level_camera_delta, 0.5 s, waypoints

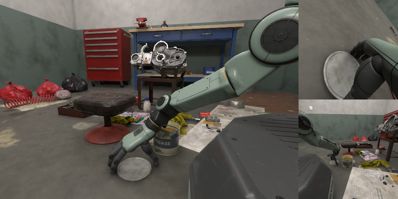R -53 372 479, -3 100 8, -98 -1 -22, 115, tips 20 -27 140, 27 138 141, 6 139 142, -16 139 137. Camera 380, 0 22 97, 100 0 0

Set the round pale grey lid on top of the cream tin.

R500501500t500515508i500490506m499489506r500490507
